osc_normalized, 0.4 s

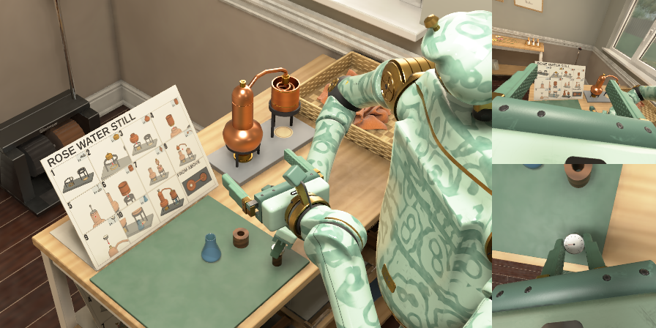R 279 -298 63, 26 -18 -95, -57 -82 0, 31. L 396 -42 544, 31 -95 -7, -95 -31 2, 110. Base. Camera 627 830 1319, -18 -74 -65, -97 23 0

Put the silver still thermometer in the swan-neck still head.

[0.019, -0.039, 0.218, 0.000, 0.000, 0.000, 0.62, 0.000, 0.000, 0.000, 0.000, 0.000, 0.000, -1.00, 0.000, 0.000, 0.000]
